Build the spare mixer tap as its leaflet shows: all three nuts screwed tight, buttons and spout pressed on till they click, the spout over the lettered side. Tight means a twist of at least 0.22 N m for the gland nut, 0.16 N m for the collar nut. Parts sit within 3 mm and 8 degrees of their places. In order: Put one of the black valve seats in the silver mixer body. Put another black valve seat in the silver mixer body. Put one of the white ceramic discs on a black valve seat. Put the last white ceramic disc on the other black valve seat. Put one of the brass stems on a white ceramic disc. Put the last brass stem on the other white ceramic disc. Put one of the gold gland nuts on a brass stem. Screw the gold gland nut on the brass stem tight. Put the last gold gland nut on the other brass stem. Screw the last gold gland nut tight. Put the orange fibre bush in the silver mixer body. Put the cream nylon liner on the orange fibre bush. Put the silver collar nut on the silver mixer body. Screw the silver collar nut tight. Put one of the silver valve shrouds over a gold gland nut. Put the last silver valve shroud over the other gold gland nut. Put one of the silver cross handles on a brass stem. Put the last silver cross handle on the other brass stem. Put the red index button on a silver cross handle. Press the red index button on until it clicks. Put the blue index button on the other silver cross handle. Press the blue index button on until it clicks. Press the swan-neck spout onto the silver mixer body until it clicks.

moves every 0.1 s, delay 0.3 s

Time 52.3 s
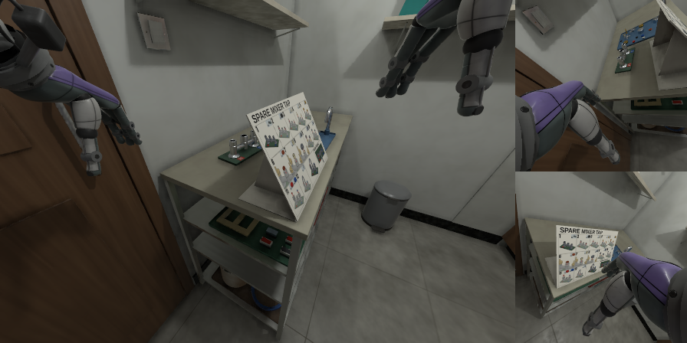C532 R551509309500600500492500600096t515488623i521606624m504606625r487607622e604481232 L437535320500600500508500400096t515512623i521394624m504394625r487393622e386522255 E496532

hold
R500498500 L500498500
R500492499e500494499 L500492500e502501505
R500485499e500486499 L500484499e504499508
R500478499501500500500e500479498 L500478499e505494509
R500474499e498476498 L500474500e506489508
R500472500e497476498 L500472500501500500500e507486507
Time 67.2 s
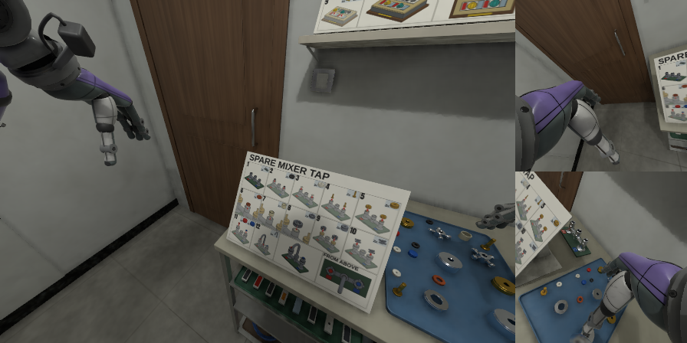C532 R617571296500600500509500600096t515488623i521606624m504606625r487607622e621519199 L436535329500600500508500400096t515512623i521394624m504394625r487393622e394537269 E496532

B498472525
B498473524
B499475523
B499476522
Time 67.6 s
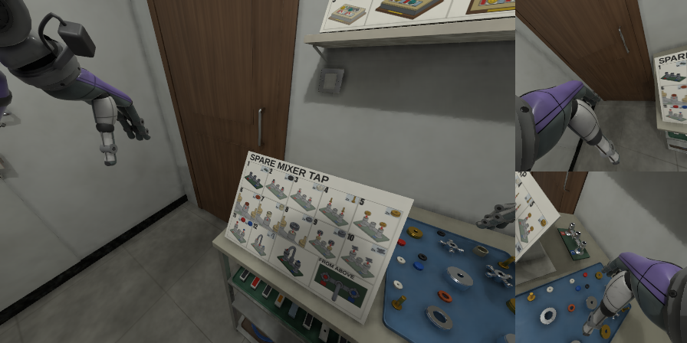C532 R617571296500600500509500600096t515488623i521606624m504606625r487607622e621519199 L436535329500600500508500400096t515512623i521394624m504394625r487393622e394537269 E496532

B499477521
B499478520
B499479519
B499480518
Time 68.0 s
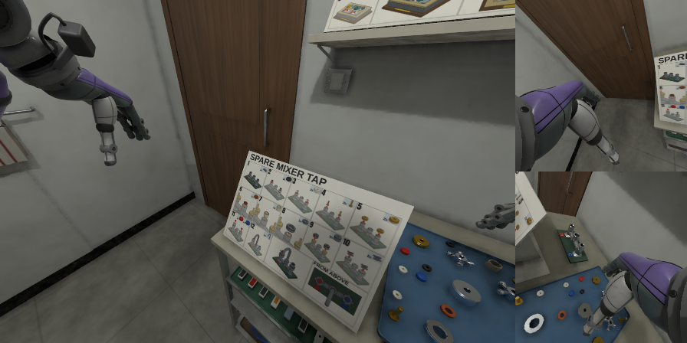C532 R617571296500600500509500600096t515488623i521606624m504606625r487607622e619519198 L436535329500600500508500400096t515512623i521394624m504394625r487393622e393537270 E496532

B499482516
B499483515
B499484514
B499486513
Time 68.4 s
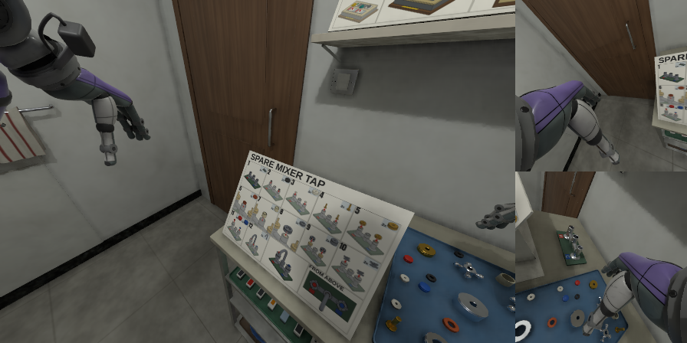C532 R617571296500600500509500600096t515488623i521606624m504606625r487607622e619519198 L436535329500600500508500400096t515512623i521394624m504394625r487393622e393537270 E496532

B499487512
B499488511
B499489510
B499490509
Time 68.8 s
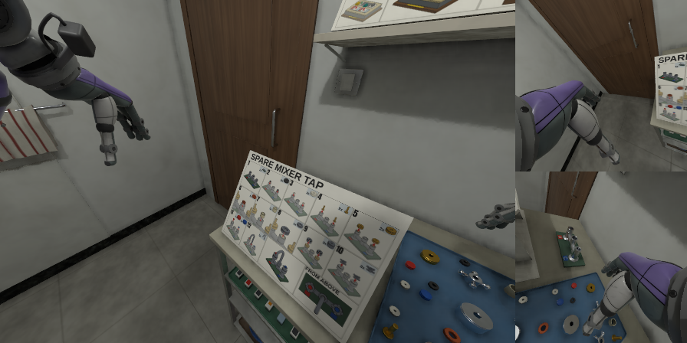C532 R617571296500600500509500600096t515488623i521606624m504606625r487607622e619519198 L436535329500600500508500400096t515512623i521394624m504394625r487393622e393537270 E496532

B499492508
B500493506
B500495504
B500496503
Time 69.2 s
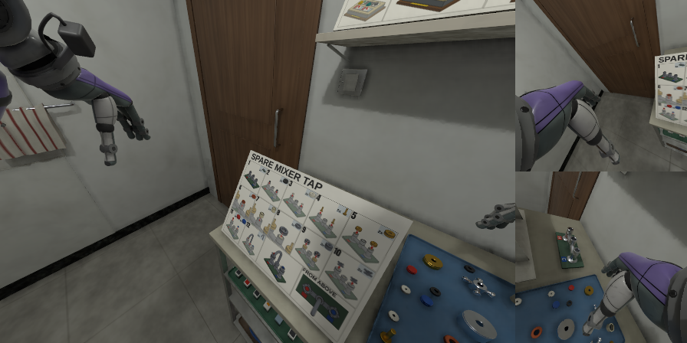C532 R617571296500600500509500600096t515488623i521606624m504606625r487607622e619519198 L436535329500600500508500400096t515512623i521394624m504394625r487393622e393537270 E496532

B500498503
B500499502
hold
hold
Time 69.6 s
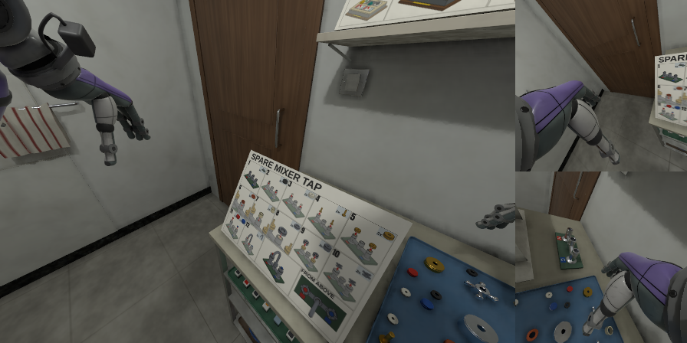C532 R617571296500600500509500600096t515488623i521606624m504606625r487607622e619519198 L436535329500600500508500400096t515512623i521394624m504394625r487393622e393537270 E496532

hold
E496501
E478504
E448510
E413517
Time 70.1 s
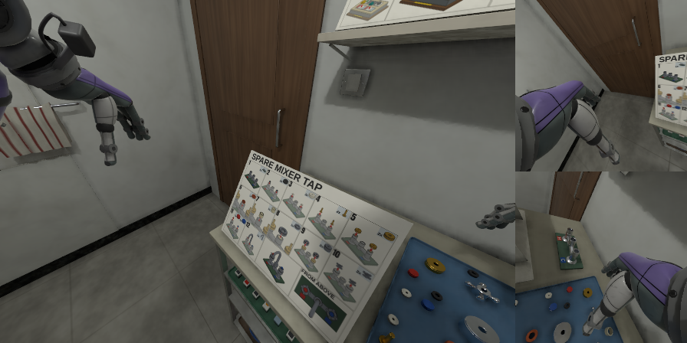C532 R617571296500600500509500600096t515488623i521606624m504606625r487607622e619519198 L436535329500600500508500400096t515512623i521394624m504394625r487393622e393537270 E496532

E383522
E364526
E359527
E371525
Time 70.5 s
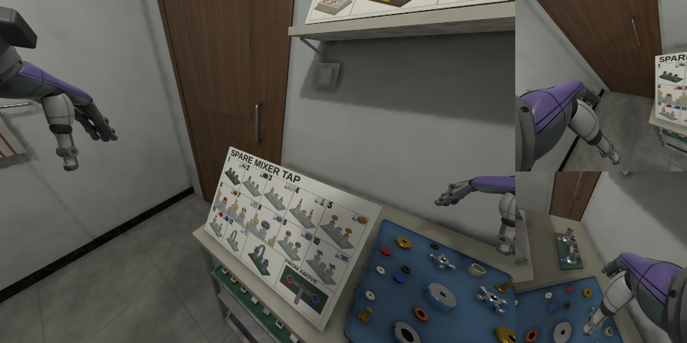C534 R604570315500600500493500600096t515488623i521606624m504606625r487607622e623518218 L420535318500600500524500403096t515512623i521394624m504394625r487393622e388537252 E486534

E397520
E433512
hold
hold
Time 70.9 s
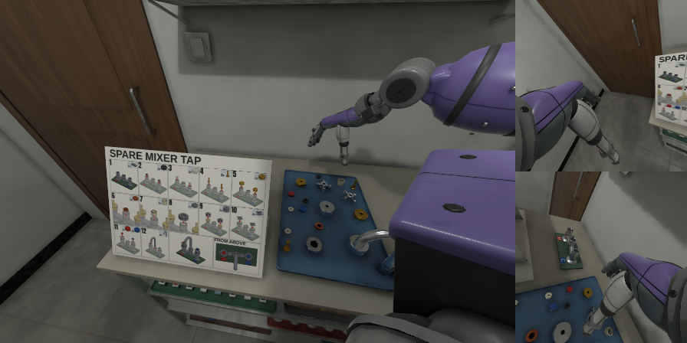C540 R541568357500600500441500581096t515488623i521606624m504606625r487607622e609516286 L384532262500600500572500431096t515512623i521394624m504394625r487393622e392534189 E454540

hold
hold
hold
hold
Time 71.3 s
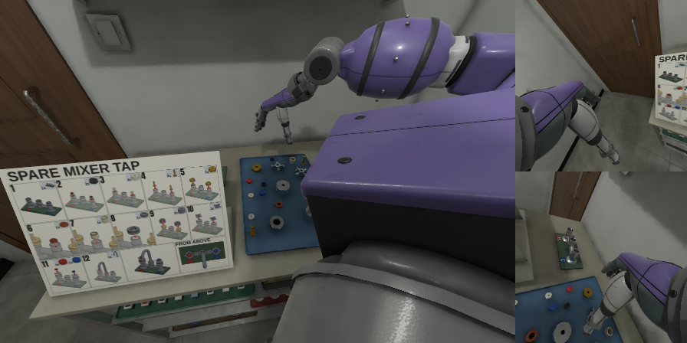C542 R510567364500600500424500565096t515488623i521606624m504606625r487607622e593515310 L380531234500600500586500449096t515512623i521394624m504394625r487393622e404533166 E441542

hold
Ri499500500m500496500
Ri498500500m500476497r500484501
Ri496500500m501450480r500456492
Ri495500500m502447456r502439465
Rm502468458r503455448
Rm501489476
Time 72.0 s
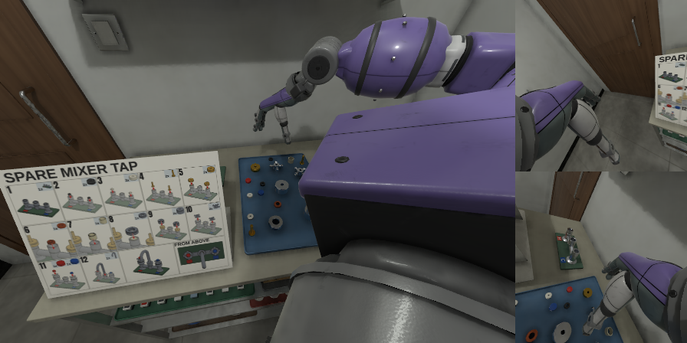C542 R510567364500600500424500565094t515488623i520606624m504588624r487595623e593515310 L380531234500600500586500449096t515512623i521394624m504394625r487393622e404533166 E440543

hold
Rm500499495r500499494
R500501500t500501501i500498501r500501496 L500500499
R499511500500501500500t500507501i500493501r500501497 L505503491e504498486
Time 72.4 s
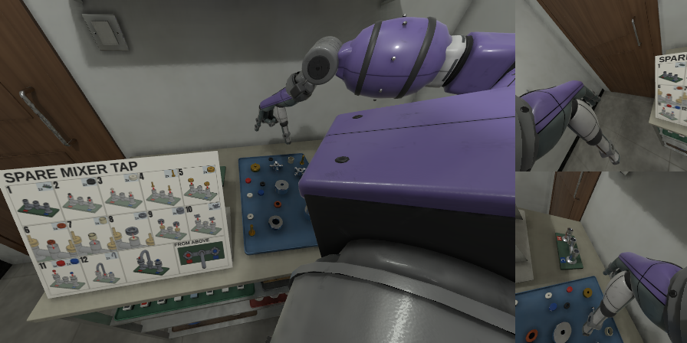C542 R510567364500600500424500565071t515488623i515604624m506544579r490540571e593515310 L380531234500600500586500449096t515512623i521394624m504394625r487393622e404533166 E440543

R497526499500503500500t500511501i500488501 L510508481e510494468
R495541498500505500500t500514501i500488497 L516513468e517496453
R494551498500507500500i500489491 L521517459e524500446
R493557498500509500500i500489484 L524518455
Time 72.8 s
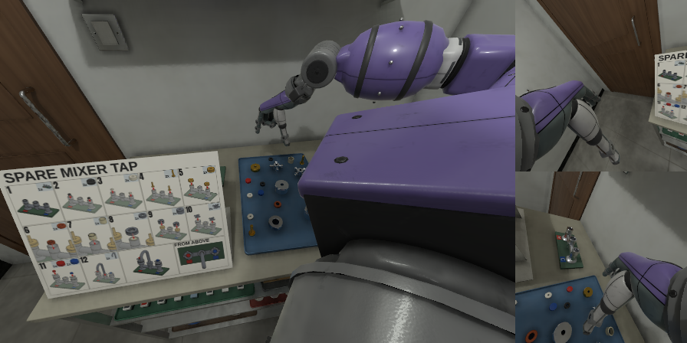C542 R509572364500600500425500566061t515493624i515595626m506544575r490540566e592515311 L382533231500600500586500449096t515512623i521394624m504394625r487393622e406532159 E441543

R493557499500510500500t500501497i501490486 L523516457
R493557499501508500500t500505492i501490492 L518513466
R493555499501506500500t500511484i501490497e487525520 L513510476
R495543500t500510484i500494499 L507505488
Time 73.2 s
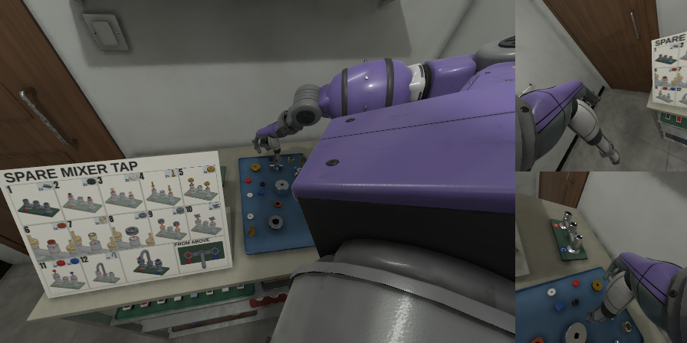C542 R507591363500600499432501573043t515504625i515580612m506543574r490540566e589517316 L390539216499600500586501449096t515512623i521394624m504394625r487393622e414532143 E440543

R497530500t501510490i501495500 L502502495
R499516500t501509496
R500506500i500498500
R500502500t500505498i501493497m500500498r500500498 L500500500
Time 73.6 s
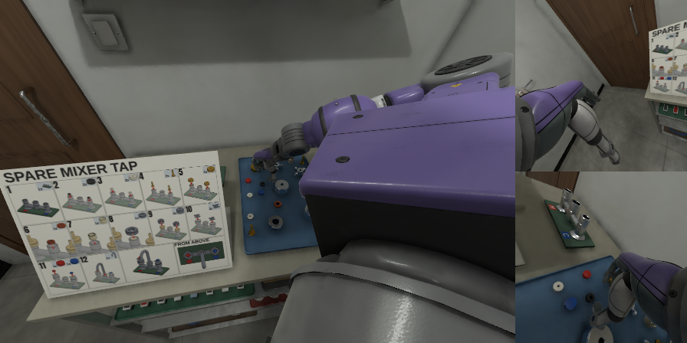C542 R505611363500600500437500578026t516516608i517570607m506543574r490540566e583526324 L394542207500600500586500449096t515512623i521394624m504394625r487393622e425532129 E440543

Rt500499500i499500500m500501500r500500499
R500501500t501502500i500501500m500500501r500500501
Rt501506499i501496499m500500499r500500499
Rt500500501i500501500m500499500r500500501
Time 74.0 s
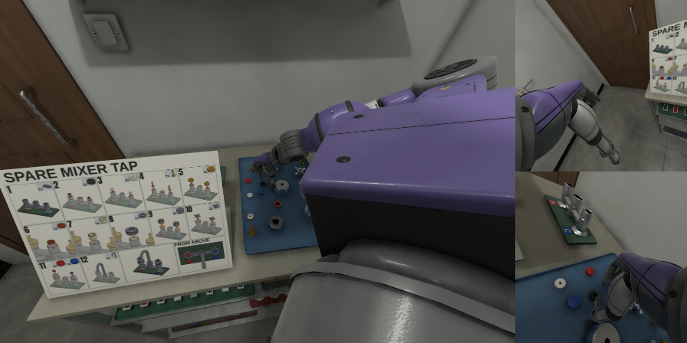C542 R505614363500600500437500578014t517524606i518564606m506543573r490540565e582527325 L394542207500600500586500449096t515512623i521394624m504394625r487393622e425532129 E440543

Rt500500501
Rm500500501r500500501
hold
Ri500501501
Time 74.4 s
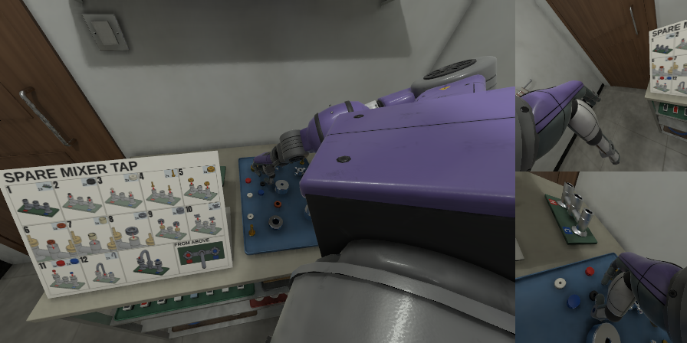C542 R505614363500600500437500578013t517526606i518565607m506543574r490540566e582527325 L394542207500600500586500449096t515512623i521394624m504394625r487393622e425532129 E440543

R500505500
R501511500
R501515500
R500515500
R500512500
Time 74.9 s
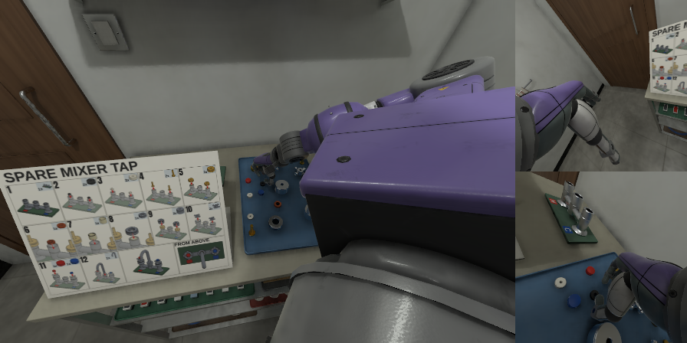C542 R505616363500600500437500578014t517526607i518568608m506543574r490540566e581528326 L394542207500600500586500449096t515512623i521394624m504394625r487393622e425532129 E440543

R500509500
hold
hold
R500500500
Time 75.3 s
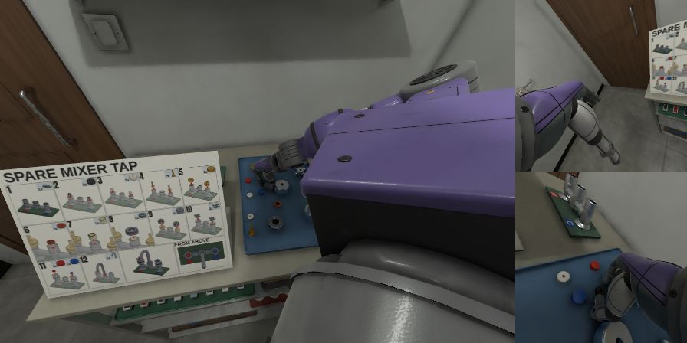C542 R505621363500600500437500578014t517526607i518568608m506543574r490540566e580529327 L394542207500600500586500449096t515512623i521394624m504394625r487393622e425532129 E440543

Rt500505500i500495500
hold
Ri500495500
Ri501495500
Rt500501500i501494500
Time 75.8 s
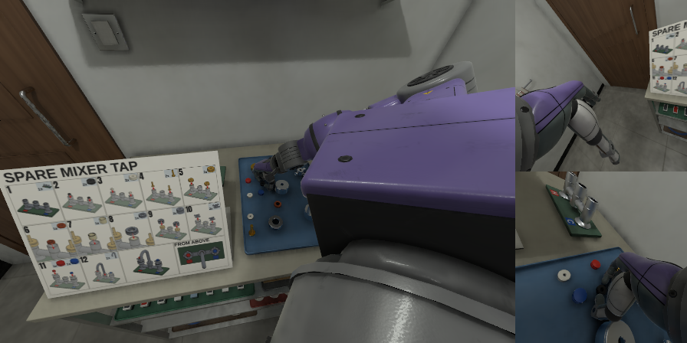C542 R505622363500600500437500578010t517529607i517565608m506543574r490540566e579530328 L394542207500600500586500449096t515512623i521394624m504394625r487393622e425532129 E440543

Rt500498499i500499499
Rt500501498i500498498m500500498r500500497
Rm500500497
Rt501504499i501497499m500500497r500500497
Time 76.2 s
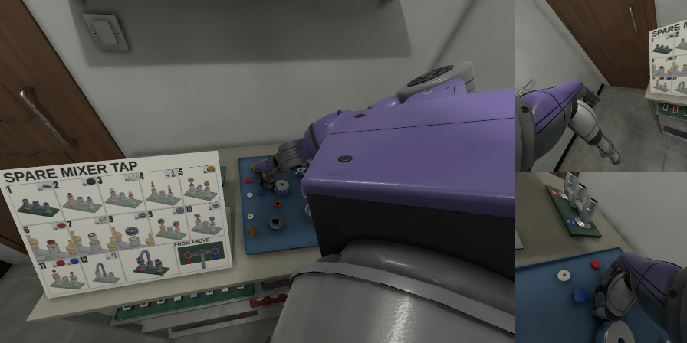C542 R505622363500600500437500578007t517530607i518560609m506543574r490540566e579530328 L394542207500600500586500449096t515512623i521394624m504394625r487393622e425532129 E440543

Rm500500497r500500497
Ri500496499m500500497r500500497
Rt500503499m500500497r500500497
Rm500500497r500501498
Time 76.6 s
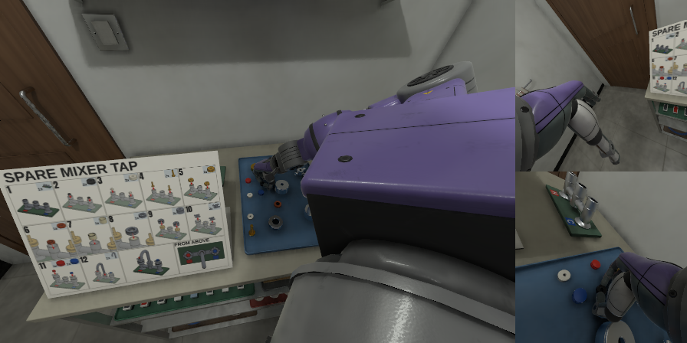C542 R505622363500600500437500578006t518531606i518561608m506543571r490540563e579530328 L394542207500600500586500449096t515512623i521394624m504394625r487393622e425532129 E440543

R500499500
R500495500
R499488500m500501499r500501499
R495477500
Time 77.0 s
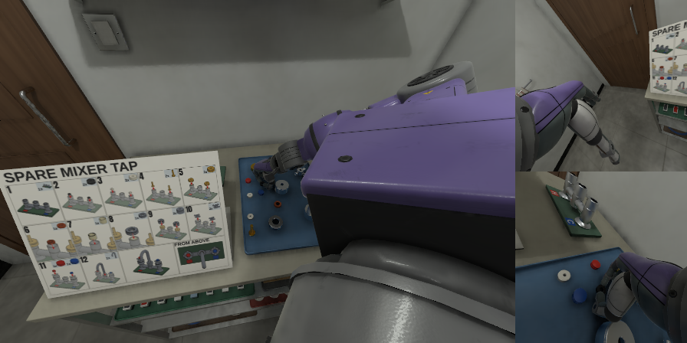C542 R505622363500600500437500578006t518532607i518561608m506543567r490541559e579530328 L394542207500600500586500449096t515512623i521394624m504394625r487393622e425532129 E440543

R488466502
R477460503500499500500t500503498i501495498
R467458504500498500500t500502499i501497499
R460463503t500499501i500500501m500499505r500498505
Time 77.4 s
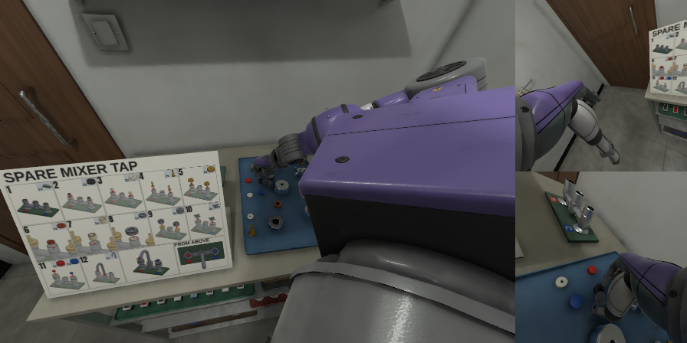C542 R503613363500600500437500578003t518533606i518558607m506544566r490542558e581527326 L394542207500600500586500449096t515512623i521394624m504394625r487393622e425532129 E440543

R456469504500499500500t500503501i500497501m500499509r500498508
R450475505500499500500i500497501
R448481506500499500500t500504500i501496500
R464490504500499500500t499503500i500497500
